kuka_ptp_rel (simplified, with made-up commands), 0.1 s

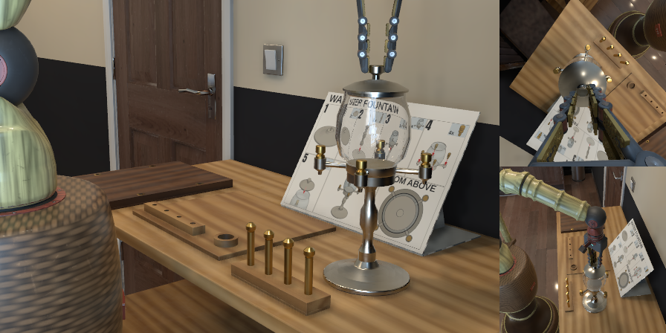R joints -1 10 20 82 0 68 -66, 625 14 377, 1 0 -100, -92 39 0, 22. Torso joints 266. Camera 158 -968 446, 24 94 -23, 97 -25 0

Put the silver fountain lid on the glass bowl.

PTP_REL {A1 -0.01, A2 -0.08, A3 0.08, A4 0.15, A5 -0.08, A6 -0.10, A7 0.04}
GRIP(32.3)
